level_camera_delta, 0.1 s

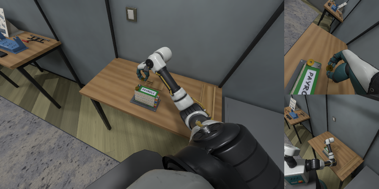R 12 501 548, 1 100 0, -77 0 63, 18, tips 15 30 124, 24 64 125, 6 63 125, -10 42 57, -22 41 51. Base. Head -34 49. Camera 660, 1 77 64, 100 -1 0

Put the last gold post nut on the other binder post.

R491504492499490500485t501507498i499496499m501496499r500499500l501499500 B500500500 E500500
